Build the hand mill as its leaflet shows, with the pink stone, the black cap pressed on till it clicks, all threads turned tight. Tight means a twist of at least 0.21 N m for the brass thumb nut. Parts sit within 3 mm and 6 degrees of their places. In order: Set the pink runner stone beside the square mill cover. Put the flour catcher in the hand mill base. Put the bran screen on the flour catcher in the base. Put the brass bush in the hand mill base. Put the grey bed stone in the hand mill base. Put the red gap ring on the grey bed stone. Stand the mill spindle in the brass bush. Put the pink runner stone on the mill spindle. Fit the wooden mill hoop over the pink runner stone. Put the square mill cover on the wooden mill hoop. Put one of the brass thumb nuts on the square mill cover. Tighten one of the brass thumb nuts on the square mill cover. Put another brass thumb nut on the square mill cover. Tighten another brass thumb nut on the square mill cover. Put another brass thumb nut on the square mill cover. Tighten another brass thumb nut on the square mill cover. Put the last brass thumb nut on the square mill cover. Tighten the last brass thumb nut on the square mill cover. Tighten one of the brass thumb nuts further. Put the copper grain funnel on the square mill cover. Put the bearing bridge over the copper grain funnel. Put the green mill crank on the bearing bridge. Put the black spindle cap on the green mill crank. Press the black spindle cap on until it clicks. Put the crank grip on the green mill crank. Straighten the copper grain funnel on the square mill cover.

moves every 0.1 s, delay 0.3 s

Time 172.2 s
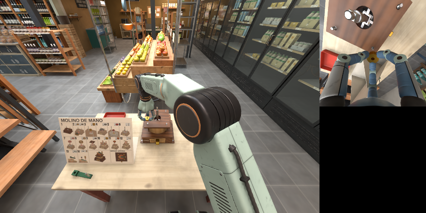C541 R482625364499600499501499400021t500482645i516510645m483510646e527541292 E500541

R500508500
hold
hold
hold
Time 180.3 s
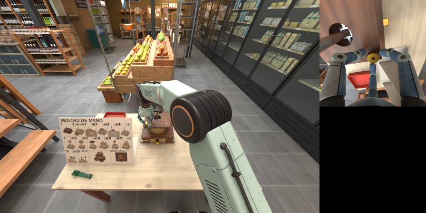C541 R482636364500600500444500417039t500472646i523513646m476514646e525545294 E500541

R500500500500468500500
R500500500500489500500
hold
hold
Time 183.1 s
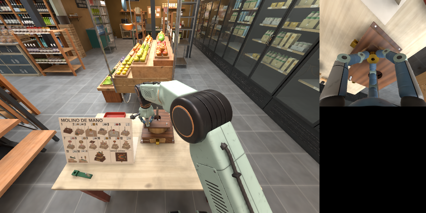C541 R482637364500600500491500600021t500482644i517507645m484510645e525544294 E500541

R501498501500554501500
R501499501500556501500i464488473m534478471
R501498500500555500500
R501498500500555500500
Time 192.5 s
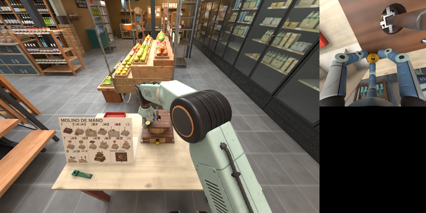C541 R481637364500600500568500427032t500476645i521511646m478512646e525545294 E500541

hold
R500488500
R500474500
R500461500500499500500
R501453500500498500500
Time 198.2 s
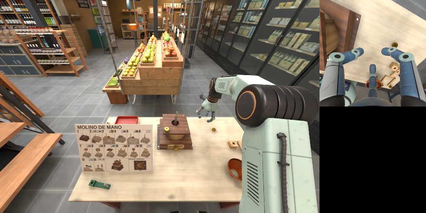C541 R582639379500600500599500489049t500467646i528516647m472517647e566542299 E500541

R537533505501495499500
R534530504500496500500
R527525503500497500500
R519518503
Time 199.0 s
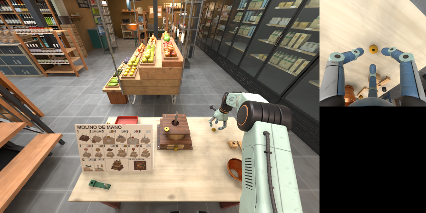C541 R609664383499600499600501502049t500467646i528516647m472517647e582563309 E500541

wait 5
R500500499
R501500499
hold
R500500500
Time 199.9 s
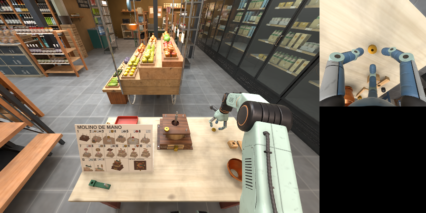C541 R609664383500600500600500502049t500467646i528516647m472516647e582563310 E500541

hold
R500501500t500505500i495497500m505497500
R500508500
R500515500
R500520500t500503499i495497498m505497498
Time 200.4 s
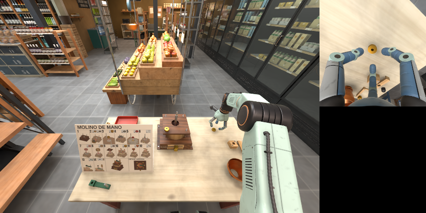C541 R610664383500600500600500502049t500467646i528516647m472516647e582563309 E500541

R500521500t500509497i488493495m513493495
R500518500t500501500i501500500m499500500
R500512500m497502501
R500506500t500496502i506504503
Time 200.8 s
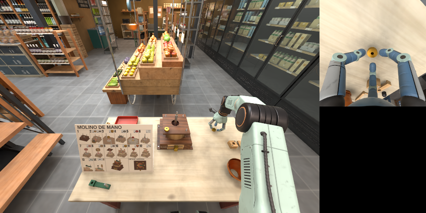C541 R610671383500600500600500502036t500473646i522513646m478513646e583566311 E500541

Rm497502501
hold
hold
Rt500505500i495497500m504498500
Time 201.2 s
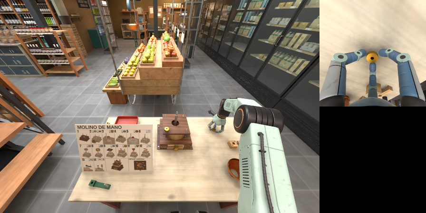C541 R610676383500600500600500502037t500473647i523513647m477513646e583570312 E500541

hold
Rt500505500i495497500m504497500
Rt500505500i495497500m504497500
Rt500505500m504497500
Rt500506498i492495496m507496497
Rt500517491i478487486m522488487
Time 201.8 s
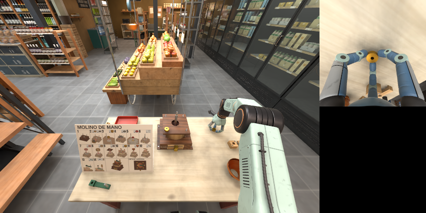C541 R610676383500600500600500502029t500478647i519511647m480512646e583569312 E500541

Rt500524485i470482477m530483478
Rt500520489i475486483m525485483
hold
Rt500521488i472485480m527482480
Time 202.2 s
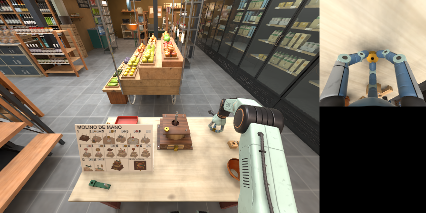C541 R610676383500600500600500502022t500481646i516509646m483511646e583569312 E500541

Rt500522488i470485479m529482479
Rt500522487m529482478
R498494500500499500500i470485478
R495483500500496500500
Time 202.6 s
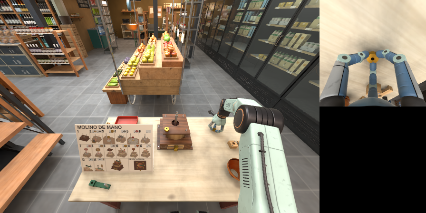C541 R610676383500600500600500502022t500482645i516508646m483511646e583569312 E500541

R489474500500488500500
R482472501500477500500t500523486i469484477m530481476
R478475501499469500500t500524486i468484476m531480475
R478479501499466500500
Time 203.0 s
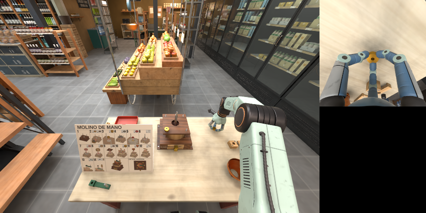C541 R608671383500600500600500508021t500482645i516509646m483511646e582567311 E500541

R480483501500466500500i467484475m532480474
R482484501500466500500
R483486501499467500500
R483486501499466500500
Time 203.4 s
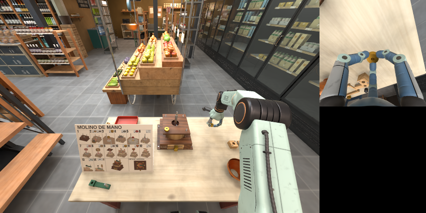C541 R599661383500600500586500552021t500482645i515509646m483510646e577559309 E500541

R484487500499466501500
R485487500499466501500
R485488501500466500500
R485488501500466500500
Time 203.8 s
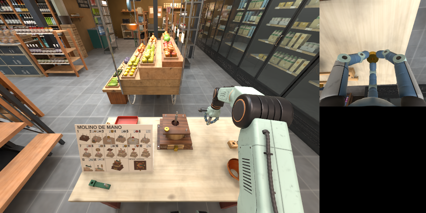C541 R591654383500600500549500587021t500482645i515509646m483510646e573555307 E500541

R485487501500466500500
R486488501500466501500
R486488500499466501500
R486488501500466500500
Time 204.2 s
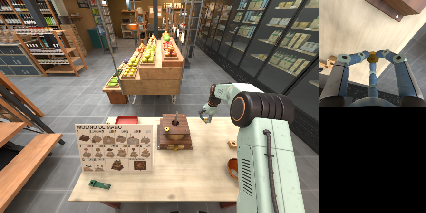C541 R585649383500600499499501600021t500482645i515509646m483510646e570552306 E500541

R486489501500466500500i467485476
R487489500500466500500
R487488501500466500500
R486488501500466500500
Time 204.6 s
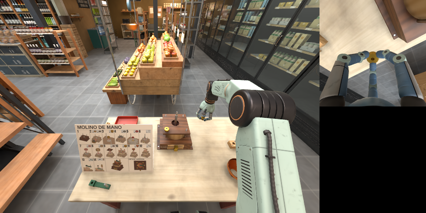C541 R579644384500600499450500586021t500482645i515509646m483510646e567549304 E500541

R486489501500467501500
R486489500499466501500
R486488500500466500500
R486488501500466500500
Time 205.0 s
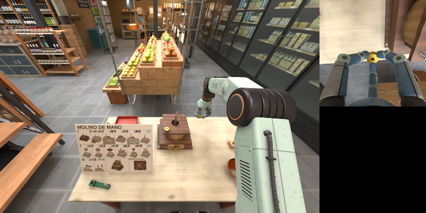C541 R573639384500600499413500550021t500482645i515509646m483510646e564547303 E500541

R485487500500465500500
R485488501500466500500
R485489501500466501500
R484490501500466501500
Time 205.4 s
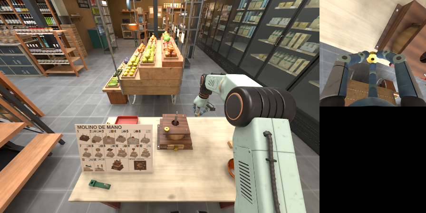C541 R567634384500600499400500500021t500482645i515509646m483510646e561545302 E500541

R484491500500466500500
R483492500500466500500
R482494501500466501500
R481495501500466501500
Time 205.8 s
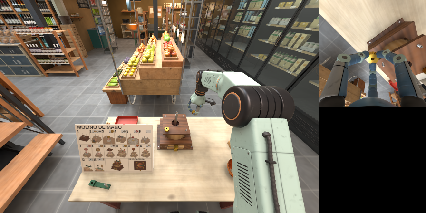C541 R560629384499600499413499451021t500482645i515509646m483510646e558544301 E500541

R480495501500466500500
R479496501500468500500
R481497501500473501500
R485497501500480501500
